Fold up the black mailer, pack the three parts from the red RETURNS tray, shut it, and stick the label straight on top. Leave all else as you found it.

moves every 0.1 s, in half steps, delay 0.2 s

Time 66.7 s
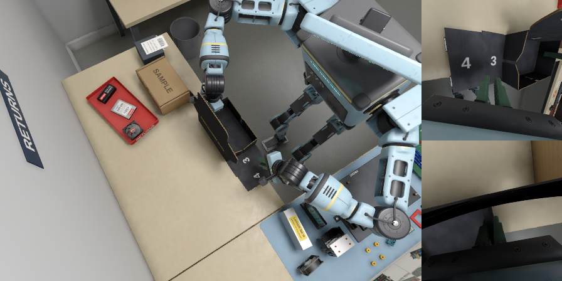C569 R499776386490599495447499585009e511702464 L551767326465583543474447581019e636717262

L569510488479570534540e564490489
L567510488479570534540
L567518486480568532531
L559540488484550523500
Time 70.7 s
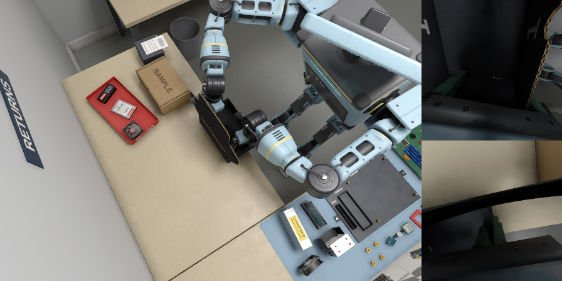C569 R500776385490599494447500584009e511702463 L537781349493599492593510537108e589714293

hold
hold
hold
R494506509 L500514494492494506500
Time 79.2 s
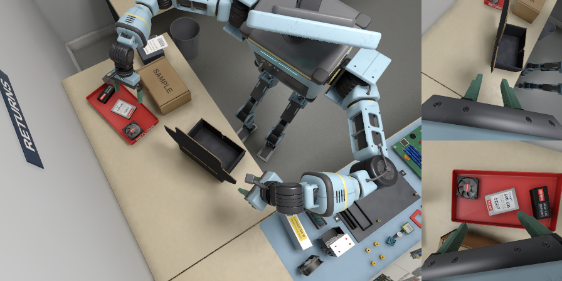C569 R411761398487595473412501547110e451701482 L528722294459585534564501576041e622698296

R500500498
hold
hold
hold
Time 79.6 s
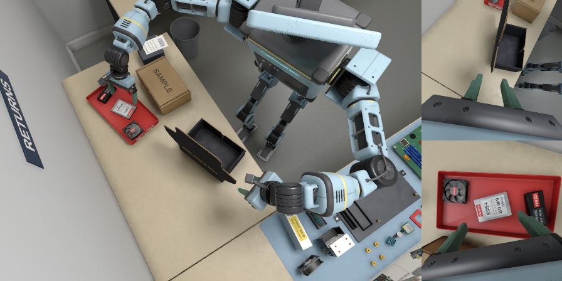C569 R403768400486595472411500546110e451702481 L528722294459585534565501576041e622698296

hold
R502500499
hold
hold
R497504497500498500500
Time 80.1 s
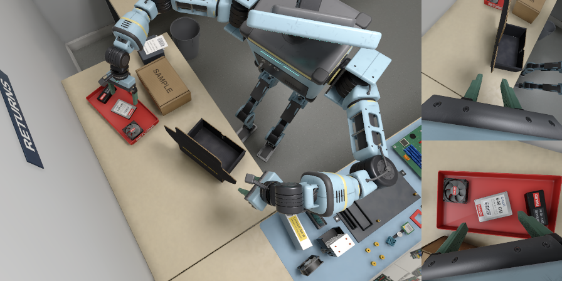C569 R404768400486595472411500546110e451703481 L528722294459585534565501576041e622698296

R482520479500496500500
R470538464500496500500
R475556469
R487566485
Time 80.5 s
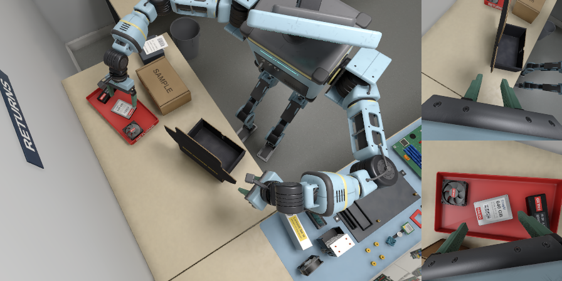C569 R401771397487595472410500544110e450703478 L528722294459585533565501576041e622698296

R497552497500500502500e498516485
R500530500e498504491
R500512500
hold
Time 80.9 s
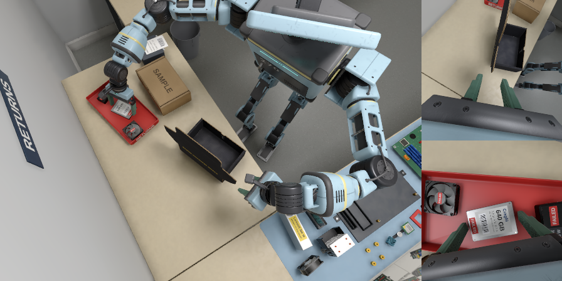C569 R399783394487595472410500544110e449708470 L528722294459585534565501576041e622698296

hold
hold
R500504500500498498483
hold
hold
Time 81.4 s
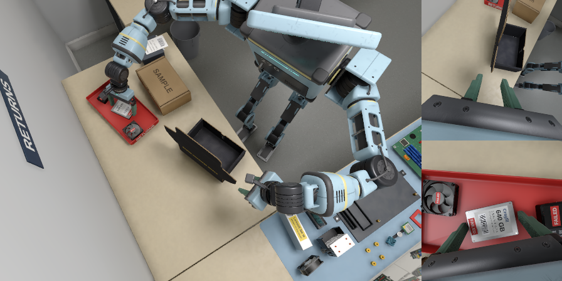C569 R399784393486595472410499544110e449708470 L528722294459585534565501576041e622698296

hold
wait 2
R500500498
R500490498
R502472499
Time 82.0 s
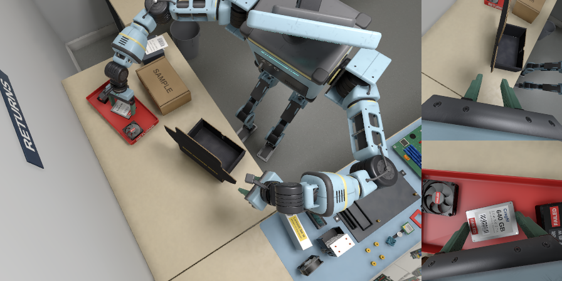C569 R399784394486595473410499543099e449708470 L528722294459585534565501576041e622698296

R506436501
R516406500
R538402497
R554420497
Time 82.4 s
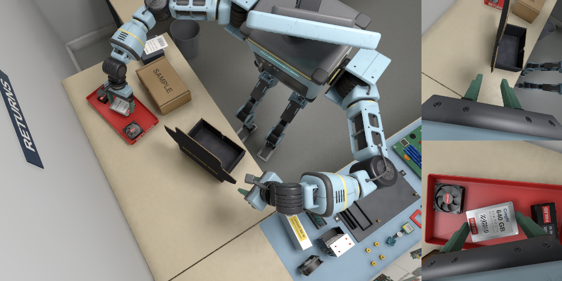C569 R400774393486595472410500543099e449706471 L528722294459585534565501576041e622698296

R540452497
R515484499
hold
hold
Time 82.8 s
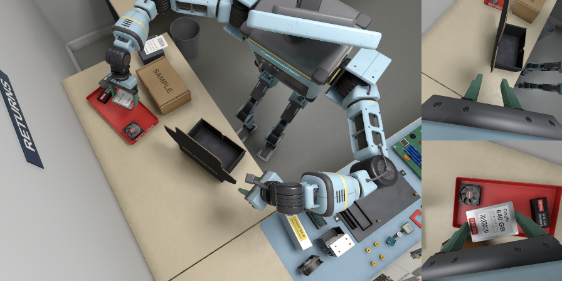C569 R408760393486595472410499543099e450700478 L528722294459585534565501576041e622698296

R553498493500474500500e503494513
R606496489500450500500e508494533
R626494490500440500500e507498529
R625496488500440500500e505500520
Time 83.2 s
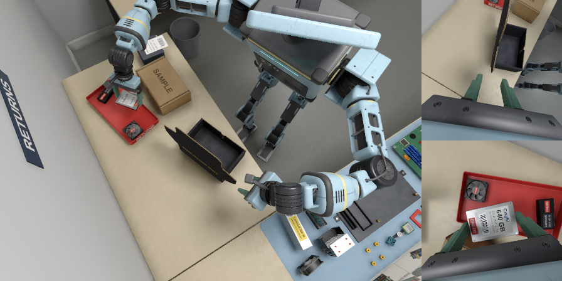C569 R412760392489595471407500537099e450700479 L528722294459585534565501576041e622698296

R623496479498438500500e501498504
R621498470500438498500e496498484
R615496452500440498500e489496454
R605496435500444500500e485494426
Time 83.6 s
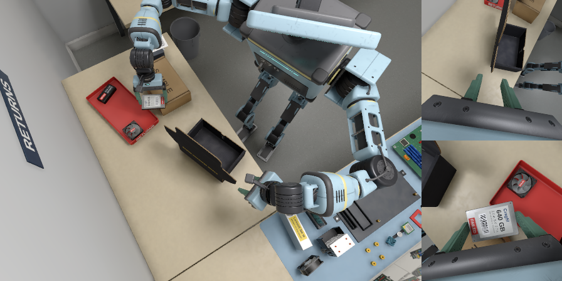C569 R442759389504595469401499487099e451699483 L528722294459585534565501576041e622698296

R599500426500446500500e487494412
R594498420500448500500e491492403
R594500420500452500500e497494394
R592502420500456500500e505500390
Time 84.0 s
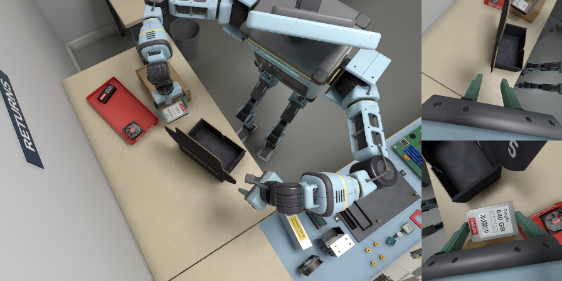C569 R463758377515595473413500451099e449698469 L528722294459585534565501576041e622698296

R591500417498468500500e512500394
R587506416500482500500e520500394
R574534426500492500500e524512405
R556568440e523530425
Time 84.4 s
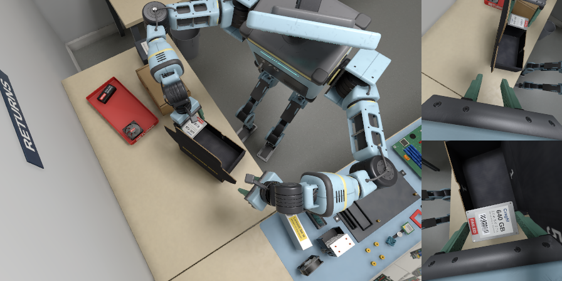C569 R486759357523595480434500425099e450697445 L528722294459585534565501576041e622698296

R529598466e515548454
R505610487e510556478
R496584499
R496544501
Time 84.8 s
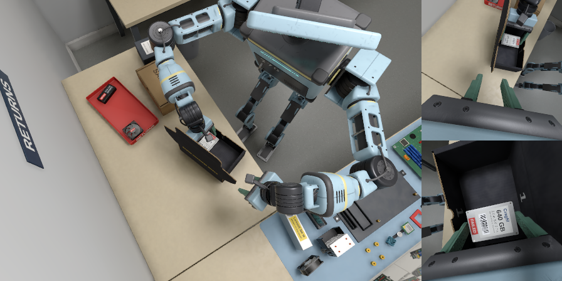C569 R497772346524595481436500423099e455703428 L528722293459585534565501576041e622698296

R498518501
hold
hold
hold
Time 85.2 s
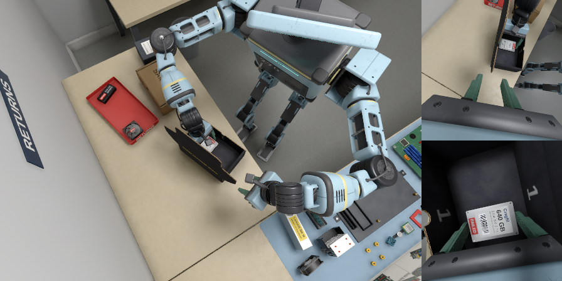C569 R496784346524595480436500424099e456710427 L528722294459585534565501576041e622698296

R500504500500500500510
R500504500500500500507
hold
hold
hold
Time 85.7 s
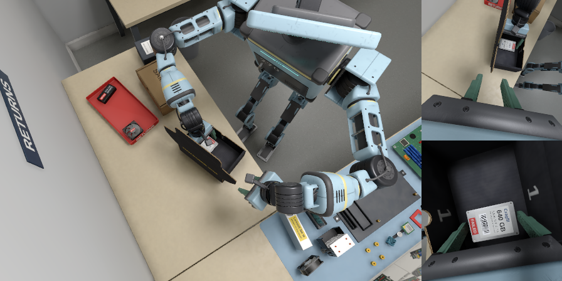C569 R497784346524595479436500424109e456710427 L528722294459585534565501576041e622698296

hold
R500474502
R500422502
R493386513500508500500e490436522
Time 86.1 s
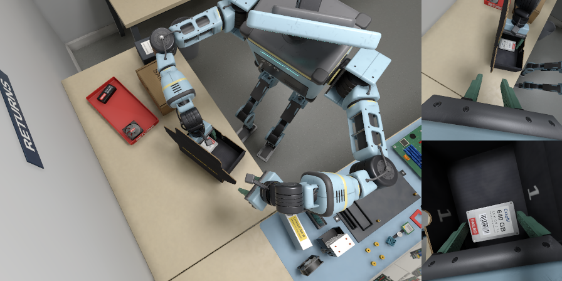C569 R497783346524595480436500424106e456710427 L528722294459585534565501576041e622698296

R478390532502522500500
R453420550500540500500
R428462567500558500500
R413488575500566498500e480486604
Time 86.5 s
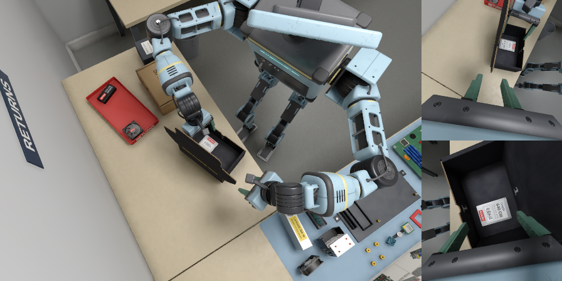C569 R493761350521595477427500432106e453699433 L528722294459585534565501576041e622697296

R411498577500568498500
R411500575500570500500
R412500573502570500500
R409502566502570500500
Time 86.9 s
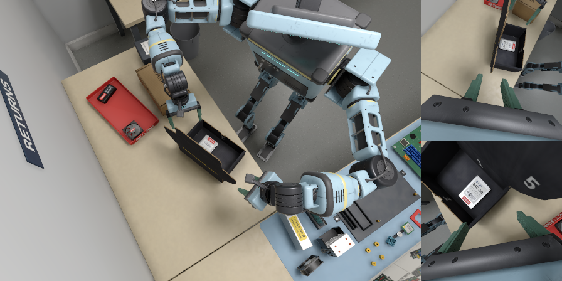C569 R474758366508595469403500475106e449695455 L528722294459585534565501576041e622698296

R401502558502572500500e506500559
R392504537500568500500e505498536
R381502508500562500500e500498500
R377504480500556500500e495498462
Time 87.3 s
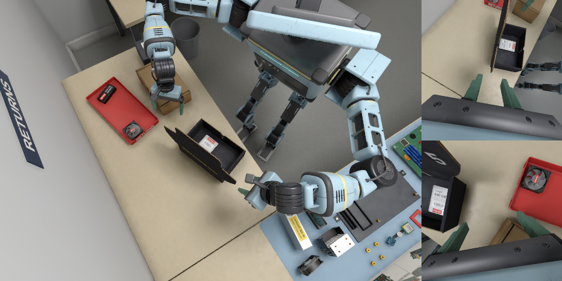C569 R452758380491595470404500528106e449696472 L528722294459585534565501576041e622698296

R380508462502548500500e493502436
R390518454500538502500e494506424
R409550459500530500500e497518427
R441554471500522500500
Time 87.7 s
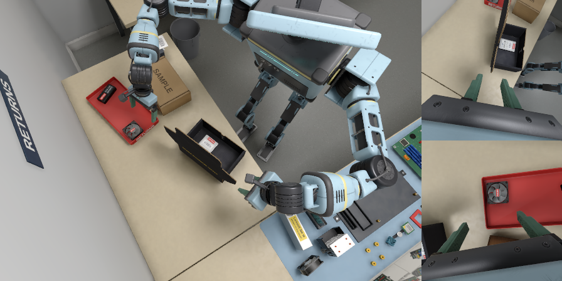C569 R426760375481595476422500563106e449696466 L528722294459585533564501576041e622698296

R475528486
hold
R502500499
hold
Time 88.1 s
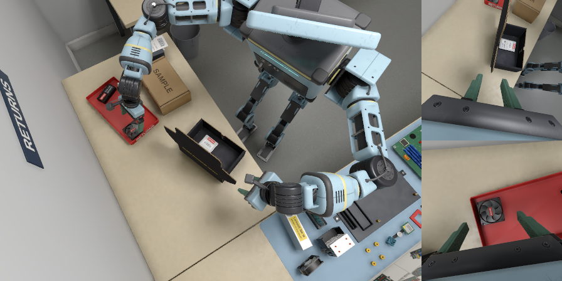C569 R415768370478595479431500573106e448700455 L528722293459585534565501576041e622698296

hold
R496510491500500500460
R491518485500500500460
R490522483500500500460
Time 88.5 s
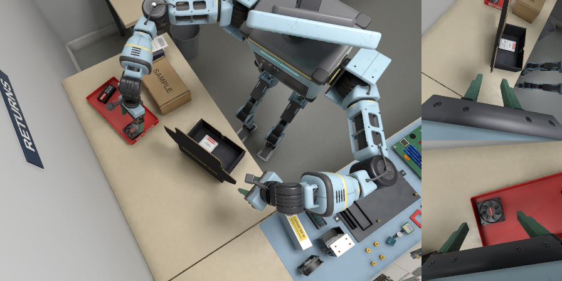C569 R416768370478595479431500573106e448700455 L528722294459585534565501576041e622698296

R490524483500500502460
R492524484500500502460
R492526490500500500460
R496526493500500500460
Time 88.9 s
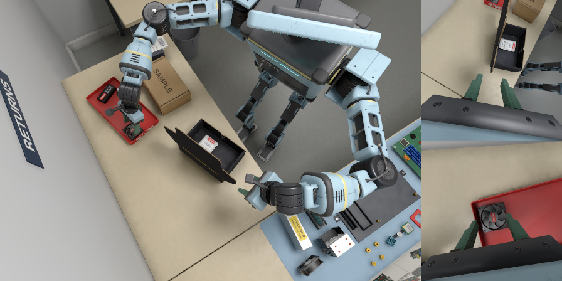C569 R414773366477595479431500573053e449702451 L528722294459585534565501576041e622698296

R499528498500500500468
R498528500
R498524500
R500516500
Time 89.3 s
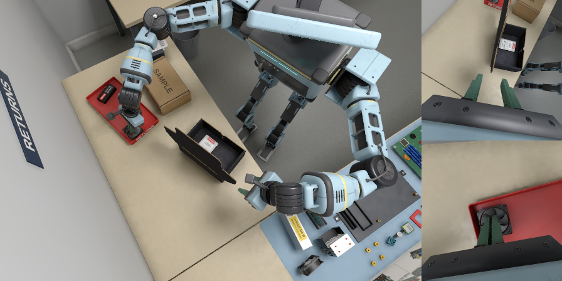C569 R413779365478595479431500572000e449705448 L528722294459585534565501576041e622698296

hold
hold
hold
R496514509
R489514520
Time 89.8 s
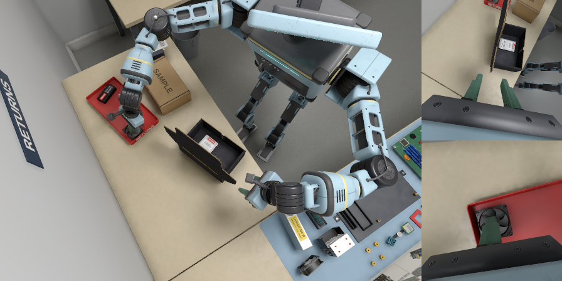C569 R413780365477595478431500573000e449707447 L528722294459585534565501576041e622698296

R485514529
R482514533
R488514524
hold
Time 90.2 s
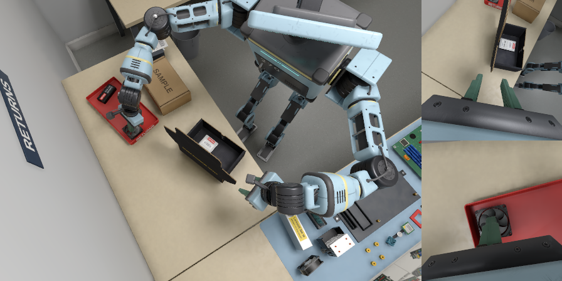C569 R412780366478595477431501572000e449707450 L529722293459585534564501576041e622698296

hold
R499500504502500499540
R501486504502500499540e500486502
R504474507500500500540e498480510
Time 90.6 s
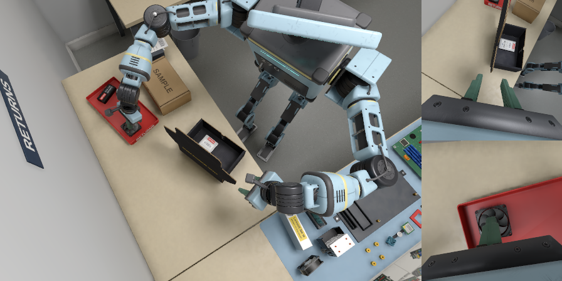C569 R410780369477595478431500572000e449707452 L528722294459585534565501576041e622698296

R511468507500500500540
R515470508500498500540
R515472508500498500533
R512472509
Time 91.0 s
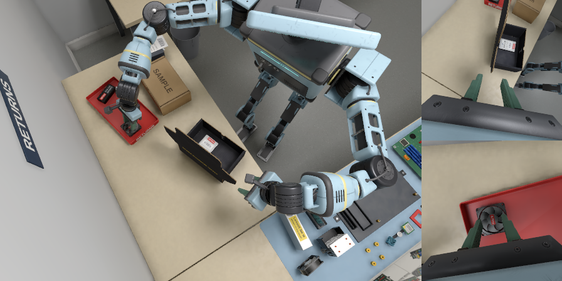C569 R411776371478595479431500572049e448704453 L528722294459585534565501576041e622698296

R513474507
R507484506
hold
R500500500
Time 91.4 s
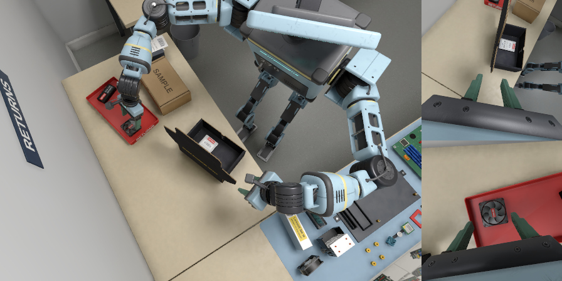C569 R414770372478595478430500572082e448701457 L528722294459585534565501576041e622698296

hold
R497504497500498500504
R483520492500500500500
R472540487
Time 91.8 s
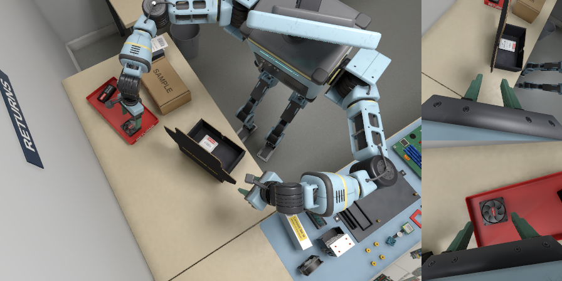C569 R414769373478595478430500572082e448701458 L528722294459585534565501576041e622698296

R476554488
R489558495e502520482
R498546500
R500528500
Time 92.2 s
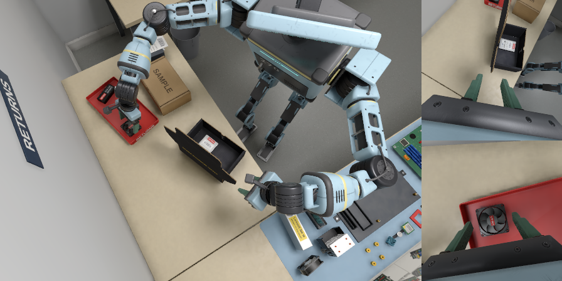C569 R410778370478595479430500572086e449705453 L528722293459585534564501576041e622698296

R500514500
R500504500
hold
hold
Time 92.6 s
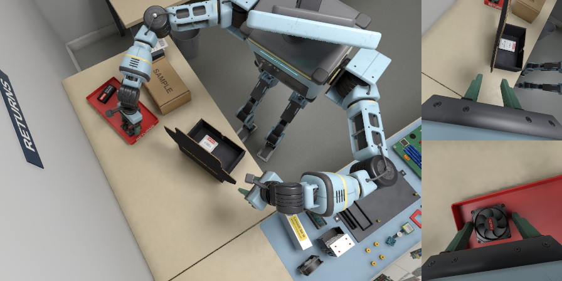C569 R410784370478595478430500572086e449707451 L528722294459585534565501576041e622698296

R500502500500500500477
hold
hold
hold
hold
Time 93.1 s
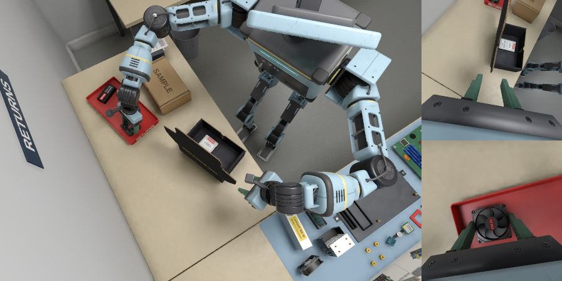C569 R409784370477595479430500572069e449707451 L528722294459585534565501576041e622698296

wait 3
R500494498
R500480498
R503452503
R509420504
R524406510
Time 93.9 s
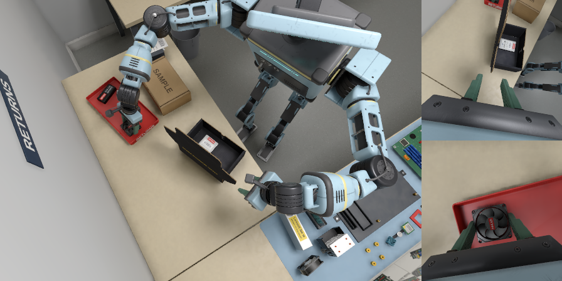C569 R410782370478595479430500572069e449706452 L528722294459585534565501576041e622698296

R547410520e500456543
R546436522e501464537
R524470512
hold
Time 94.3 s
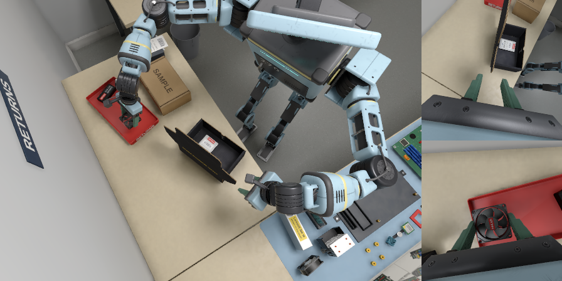C569 R415764373477595478431500572069e448699459 L528722294459585534565501576041e622698296

hold
hold
hold
hold
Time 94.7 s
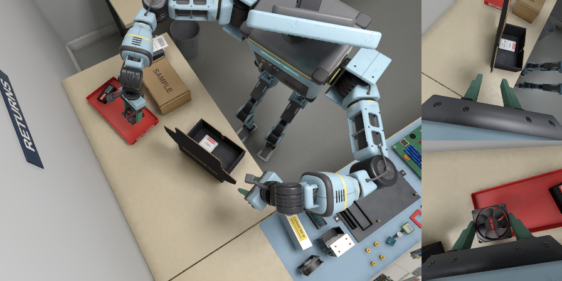C569 R418760374477595478431500572069e448696461 L528722294459585534565501576041e622698296

R500498500
hold
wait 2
R550498516500498500500
R599496533500496500500
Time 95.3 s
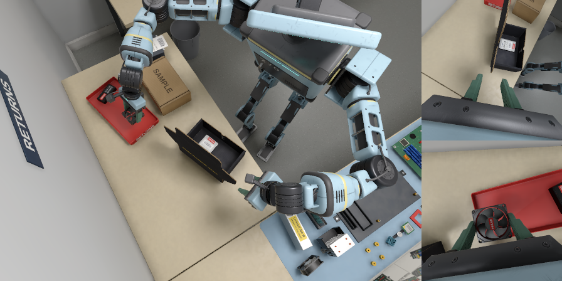C569 R418759374477595478431500572069e448696461 L528722294459585534565501576041e622698296

R620494540500494500500
R621496534502492499500e504494534
R619498509502492499500e501490504
R616498481502494499500e497490464
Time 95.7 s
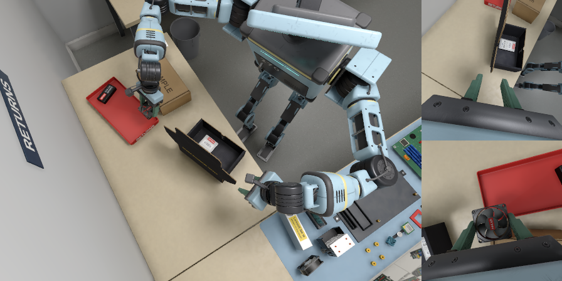C569 R438758381478595477428500569069e449696470 L528722294459585534565501576041e622698296

R609500451500494500500e497484427 Le504494501
R601502432500494500500
R596496421500494500500
R595506423
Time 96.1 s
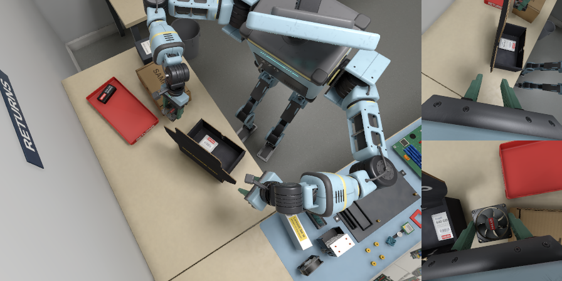C569 R462758375479595476425500566069e449694463 L528722294459585533564501576041e622698295

R592500418500496500500e525490383
R590504419e532494386
R580524425e539510392
R568552434e537530408
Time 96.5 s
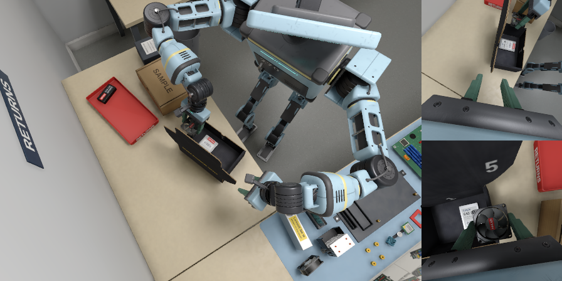C569 R484758358480595477423500564069e452692438 L528722294459585534565501576041e622697296

R538584456e528546437
R511606482e514558468
R499584498
R498546501
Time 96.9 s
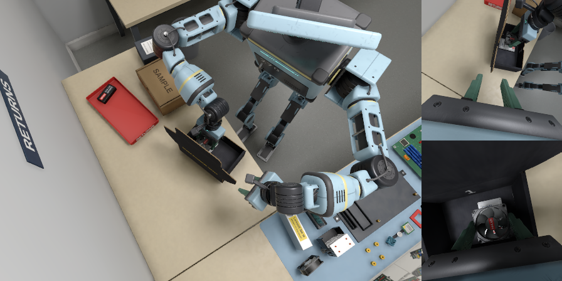C569 R496772346481595477423500563069e460697419 L528722293459585534565501576041e622697296

R498518501
hold
hold
hold
